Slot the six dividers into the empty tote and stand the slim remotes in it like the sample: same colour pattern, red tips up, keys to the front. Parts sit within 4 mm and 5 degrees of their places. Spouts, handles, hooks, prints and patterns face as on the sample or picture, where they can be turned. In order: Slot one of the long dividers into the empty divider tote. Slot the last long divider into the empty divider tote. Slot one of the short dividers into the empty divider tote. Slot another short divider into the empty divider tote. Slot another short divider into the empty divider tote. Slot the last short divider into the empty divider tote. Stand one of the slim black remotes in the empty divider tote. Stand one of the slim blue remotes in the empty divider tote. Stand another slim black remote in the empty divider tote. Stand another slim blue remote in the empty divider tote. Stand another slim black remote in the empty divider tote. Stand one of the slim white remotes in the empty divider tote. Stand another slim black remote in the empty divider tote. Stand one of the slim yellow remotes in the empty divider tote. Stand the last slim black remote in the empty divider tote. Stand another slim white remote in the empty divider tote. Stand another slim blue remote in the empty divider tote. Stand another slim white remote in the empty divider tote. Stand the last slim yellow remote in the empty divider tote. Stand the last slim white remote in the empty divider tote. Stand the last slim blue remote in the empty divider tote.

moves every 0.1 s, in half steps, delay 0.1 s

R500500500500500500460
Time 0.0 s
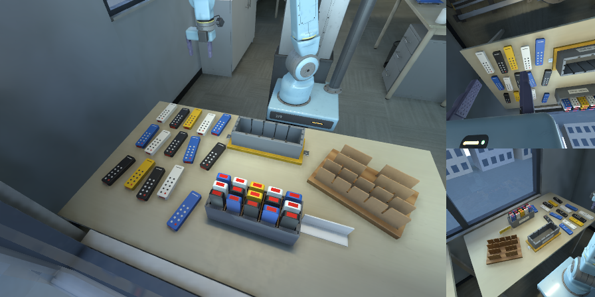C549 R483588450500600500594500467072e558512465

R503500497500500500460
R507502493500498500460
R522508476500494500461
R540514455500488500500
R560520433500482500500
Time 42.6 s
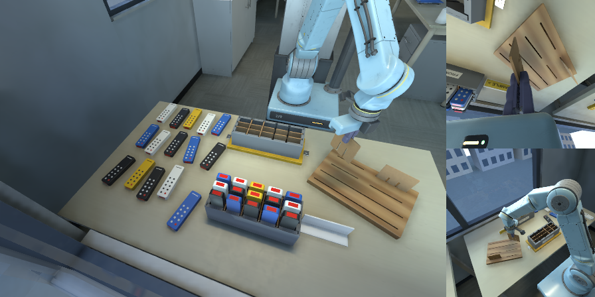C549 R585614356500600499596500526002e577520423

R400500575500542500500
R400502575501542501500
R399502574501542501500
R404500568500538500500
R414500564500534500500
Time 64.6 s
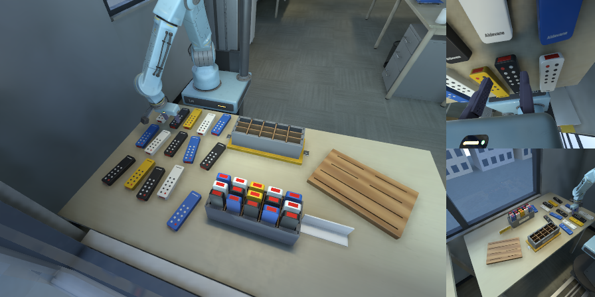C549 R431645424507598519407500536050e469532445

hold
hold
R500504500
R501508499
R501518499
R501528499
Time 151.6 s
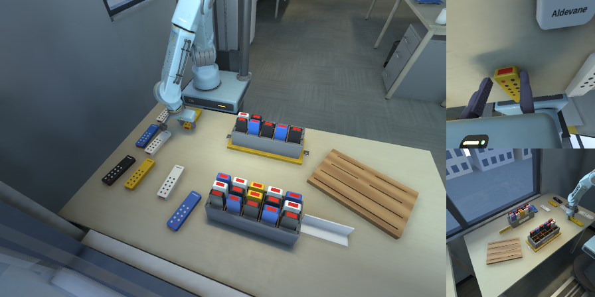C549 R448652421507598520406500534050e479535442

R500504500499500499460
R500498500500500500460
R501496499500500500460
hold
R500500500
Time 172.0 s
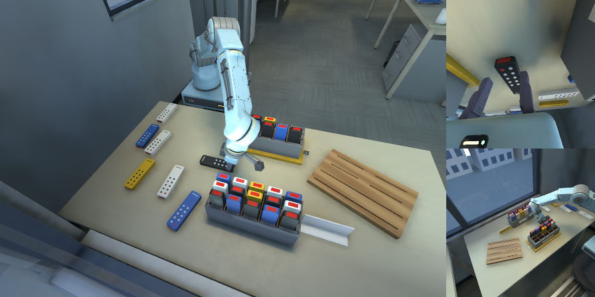C549 R499644355481598506468500405050e497561425

hold
R500502503
R500506503
R500518503
R500528503
R501532504
R503530506
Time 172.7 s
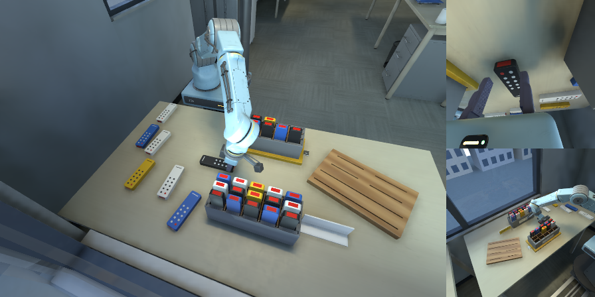C549 R498648355480598506468500405050e497562424

R501522504
R500512503500502500460
R501502501500502500460
R500498500500500500460
R500498500500498500460
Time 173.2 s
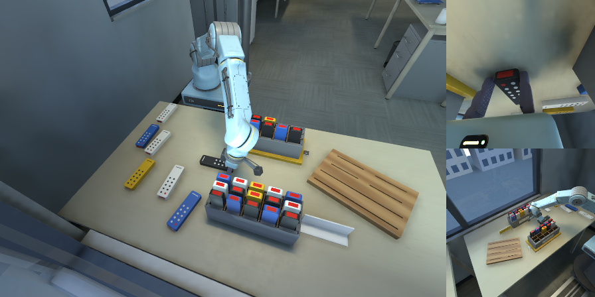C549 R499652356480598506467500405040e498564423

hold
R500498500500500500500
hold
hold
hold
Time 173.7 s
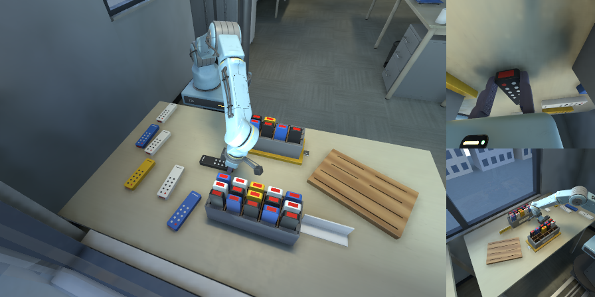C549 R499652356481598506468500405039e498564423

R500496500
R500486503500498500500
R501464507500492503500
R504442513501484507500
R510420521503470511500e507448535
R511404526503458517500
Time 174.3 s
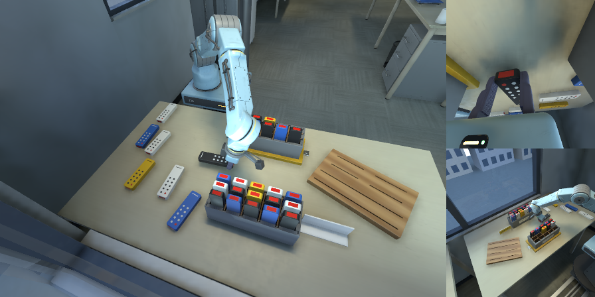C549 R499645358478597505474499403039e498559427

R514396528505450520500
R517396529508448523500
R515394527510448524500
R517396529510448524500
R518396527511448523500
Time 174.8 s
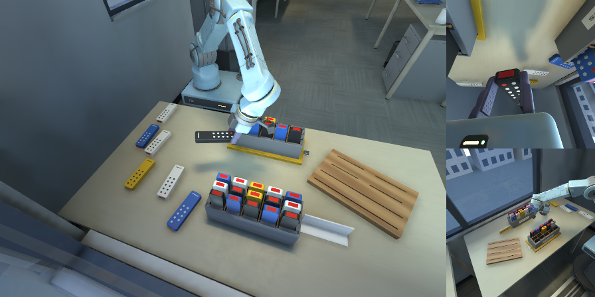C549 R503618365461592496519504402039e502543440

R517402526512448524500
R517418523514448526500
R520440520515450527500
R521464516515452527500
R521482513515452527500
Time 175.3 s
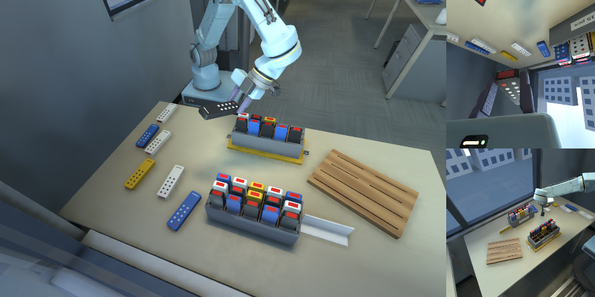C549 R507594372446582483560524424039e505533453

R520492512518452527500
R521494510519454529500
R521494510518454530500
R522496512518454530500
R522494512519454531500
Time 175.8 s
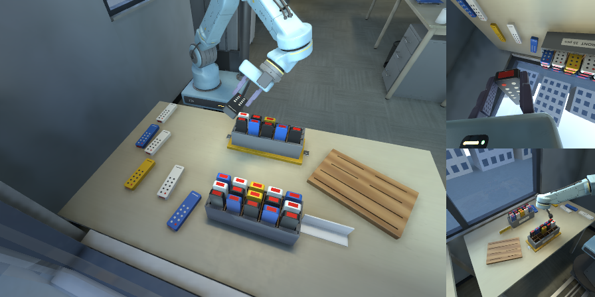C549 R513591375436571469576552462039e509531459

R522494512519456531500
R521496510521458533500
R521496510521458533500
R524494510521458533500
R522494512521460536500
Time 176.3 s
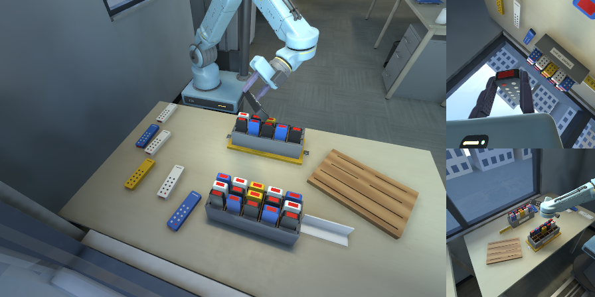C549 R519590378433558454563577505039e512530464

R524494510519460537500
R524496510522460537500
R522496512522462537500
R524496510521462538500
R524494510519464540500
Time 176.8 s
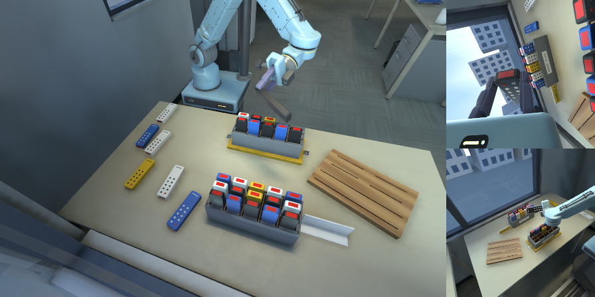C549 R525588381435546439525588540039e514528469

R522494512521466541500
R524496510521466541500
R525496512519466540500
R525496512521466541500
R525494512519466543500
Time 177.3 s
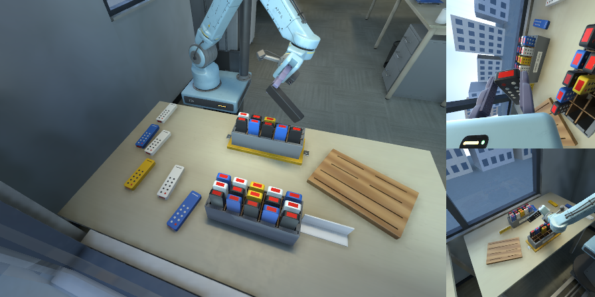C549 R532587384442535427476579557039e516527474

R525496512518468544500
R525496512518468544500
R525496512516468545500
R525496512516470545500
R525498512515472547500
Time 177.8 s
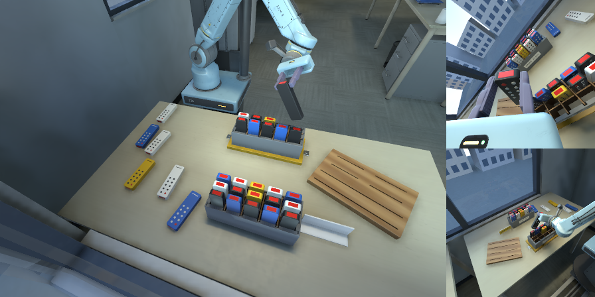C549 R539586387454527416430548554039e517526478

R523506509514472545500
R518526502512474541500
R514546495511478534500
R507556487508484526500
R502554487504492516500
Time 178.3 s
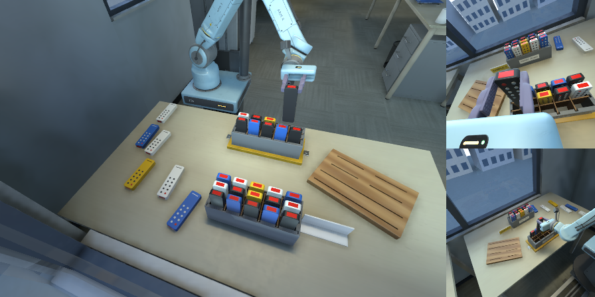C549 R545591388466521409407509537039e520527480

R499538490501496507500
R500520494
R499508499
hold
hold
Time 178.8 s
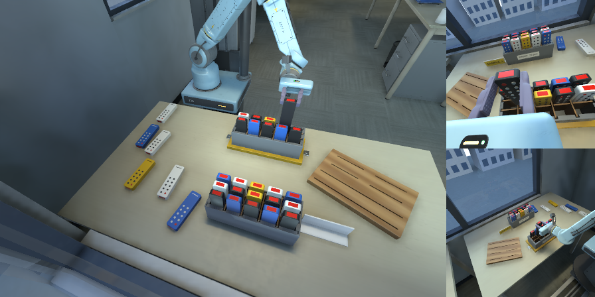C549 R545600386468521407405501533039e524531476

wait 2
R500500500501500501500
R499500501501500504500
R499506501501500504500
R500514503501500504500
R499526501
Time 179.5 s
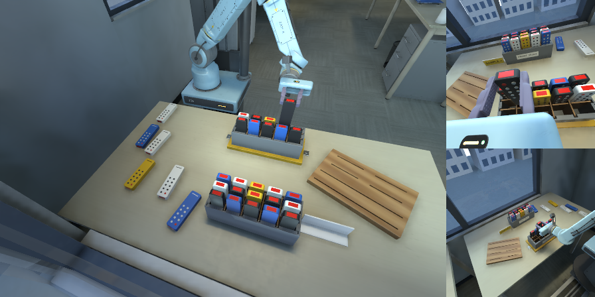C549 R544600386468521408405498533039e525531476

R499538501
R500550500
R500554500
R500556500
R500554500
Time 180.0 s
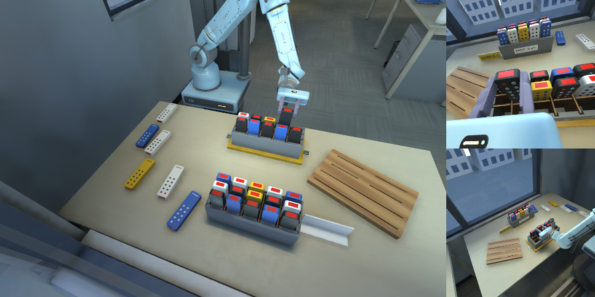C549 R544611386467521408406497533039e530537473

R500546500
R499534501
R500520500
R500508500
R500504500
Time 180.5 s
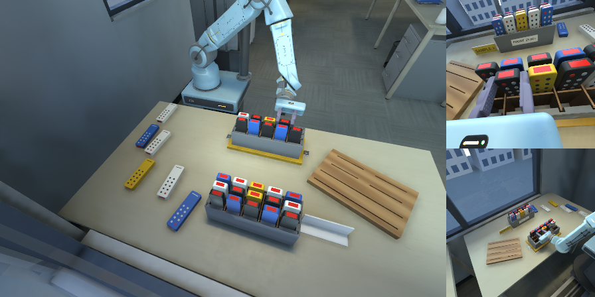C549 R544622386468521408406497533039e535544470

hold
R500502500501500501500
hold
hold
R500502500501500501511
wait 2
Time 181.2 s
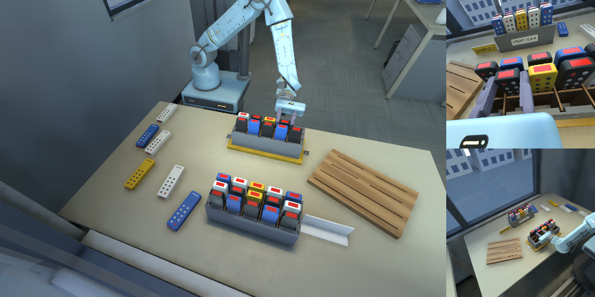C549 R544622386468521408406497533039e535544470

hold
R500498500
R500494500
R501486501
R500468503
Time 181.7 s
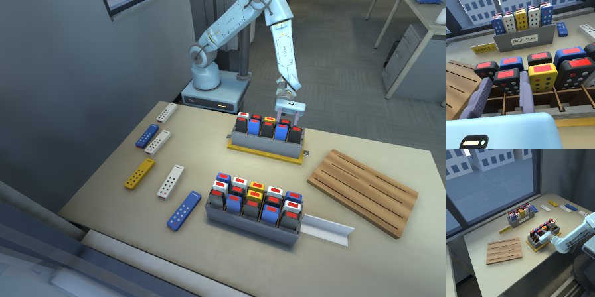C549 R544622386467521408406497533050e535544470

R500452503
R492452500504498499500
R480464494510496496500
R458486482517494492500
R438508471523492486500
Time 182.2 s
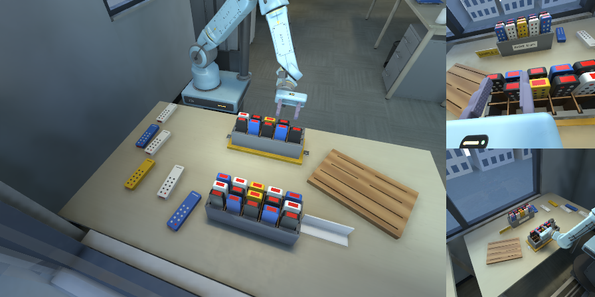C549 R542612386469525408405497531050e528535473

R423522464529492481500
R416524462531494478500
R413524462531496475500
R411524464531498475500
R413522462530500474500
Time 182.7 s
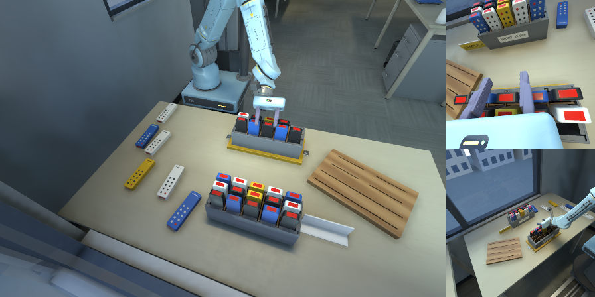C549 R522617377481552417404507526050e507527465

R417522464530502474500
R435516474521502479500
R458510482514500486500
R468508487511500492500
R468510487511502492500
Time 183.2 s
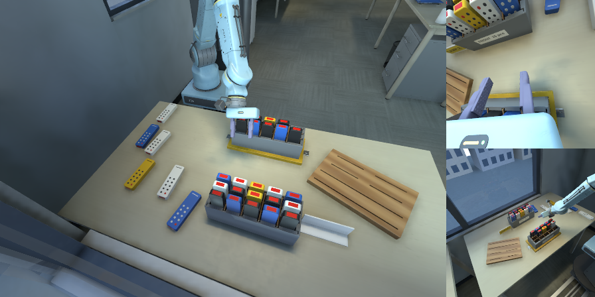C549 R503621369493571430406520529050e492525458

R469512488511502492500e527510496
R471508484509500492500e557518501
R473504484509500492500e564524499
R468504487510502493500e538520491
R466508488511502494500e512516483
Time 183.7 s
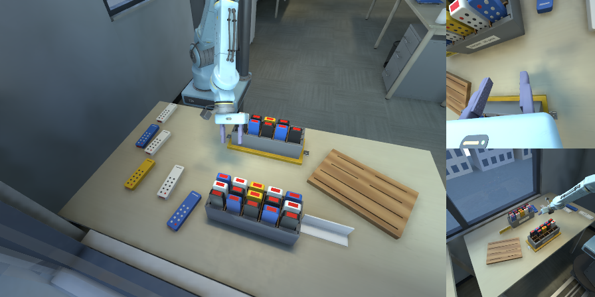C549 R495624365499578438408524532050e501529457

R466510488511500494500e499514479
R465508487511500492500
R449512480517500489500
R425518469526500489500
R411522464531500489500
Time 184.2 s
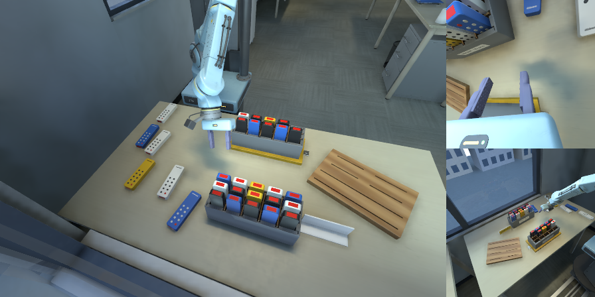C549 R484626361504585448410527536050e500534450

R409522463531498492500
R407522465531496495500
R409522466533494499500
R409522466532492505500
R410522465531490509500
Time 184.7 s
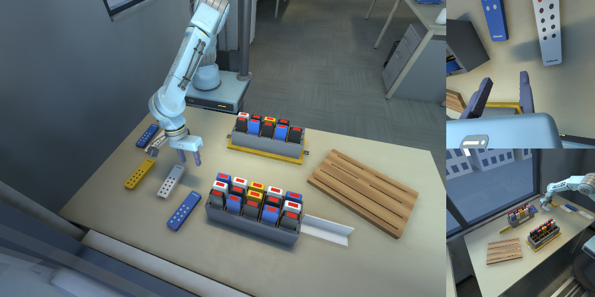C549 R460632351510596475411520541050e487548430

R420522469527488513500
R431524472522490514500
R451532472515492510500
R469540474508496506500
R485534481504498504500
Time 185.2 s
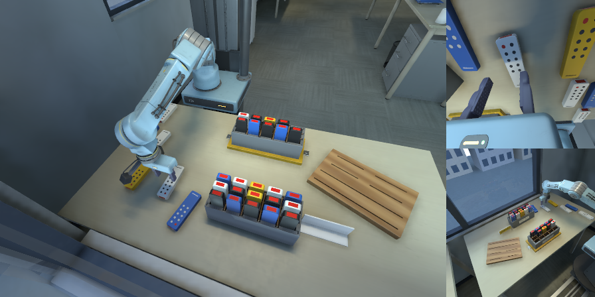C549 R440638343502600498407502536050e471569416

R494522489
hold
R500504497
hold
R500500500
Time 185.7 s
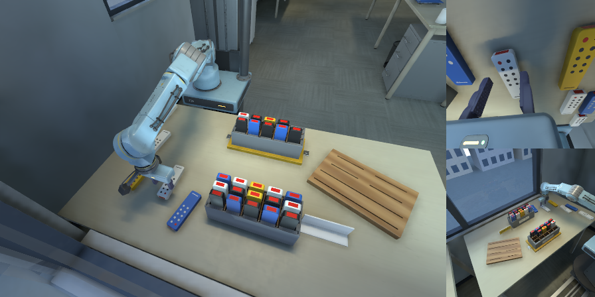C549 R437644340500600500406500535050e468576413

hold
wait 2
R500502500
R501508499
R501520499499498499500
R501530499
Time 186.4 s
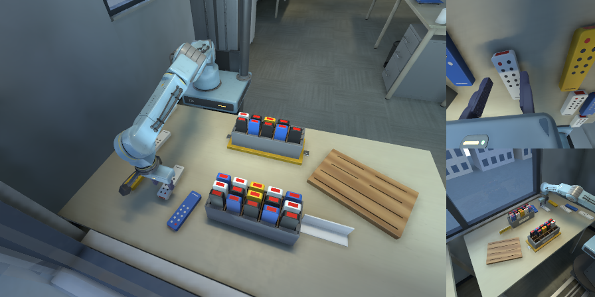C549 R438645340500600500406500535050e468577413

R503534500
R506534497
R506524497
R503512497499500501460
R501502501500500500460
